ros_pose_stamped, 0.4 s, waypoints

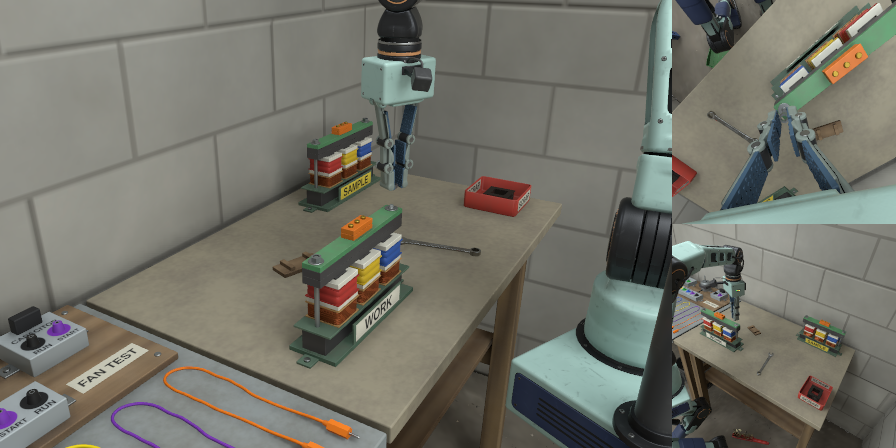R 394 126 207, 1 -1 -100, 2 100 -1, 12. Base. Camera -319 717 530, 76 -51 -40, -56 -83 0
pose: {position: {x: 0.3941, y: 0.1263, z: 0.2073}, orientation: {x: 0.011, y: 1.000, z: -0.004, w: 0.006}}
gripper: {position: 0.0121}
base: {forward: 0.0000, left: 0.0000, turn_left: 0.000}

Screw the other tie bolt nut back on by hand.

pose: {position: {x: 0.3949, y: 0.1268, z: 0.1958}, orientation: {x: 0.009, y: 1.000, z: -0.002, w: 0.003}}
gripper: {position: 0.0002}
base: {forward: -0.0001, left: 0.0000, turn_left: 0.000}
